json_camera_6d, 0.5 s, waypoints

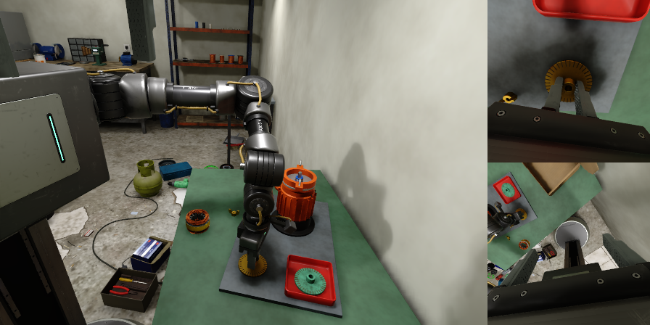R -120 -86 199, -4 89 45, -39 40 -83, 110. L 27 267 713, -4 89 45, -37 41 -84, 21. Base. Camera 1372, 4 -89 -45
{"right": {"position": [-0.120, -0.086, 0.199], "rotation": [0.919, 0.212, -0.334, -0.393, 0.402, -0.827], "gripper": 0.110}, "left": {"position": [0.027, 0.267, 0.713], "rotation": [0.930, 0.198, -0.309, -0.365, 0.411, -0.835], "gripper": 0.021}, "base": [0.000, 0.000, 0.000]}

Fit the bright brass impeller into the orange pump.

{"right": {"position": [-0.120, -0.086, 0.199], "rotation": [0.919, 0.212, -0.334, -0.393, 0.402, -0.827], "gripper": 0.110}, "left": {"position": [0.027, 0.249, 0.703], "rotation": [0.930, 0.197, -0.309, -0.365, 0.411, -0.835], "gripper": 0.000}, "base": [0.000, 0.000, 0.000]}
